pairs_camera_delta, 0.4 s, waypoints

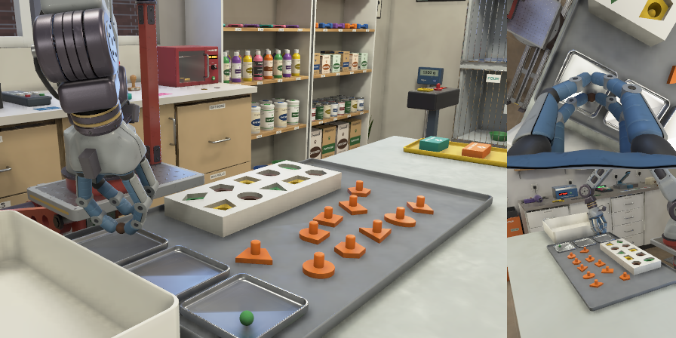R -181 66 711, 7 81 58, 98 7 -21, 0, tips 18 -7 146, 18 7 145, -18 13 147, -18 -14 146. Base. Camera 318, 1 -96 -27

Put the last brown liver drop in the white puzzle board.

position x=+117 y=-44 z=+109 rotation rx=+0.0 ry=+0.0 rz=+0.0 thumb thumb_x=+0 thumb_y=+1 thumb_z=+0 index index_x=+0 index_y=-1 index_z=+0 middle middle_x=+0 middle_y=-5 middle_z=-2 ring ring_x=+0 ring_y=+5 ring_z=-1 | base forward=+0 left=+0 turn_left=+0.0
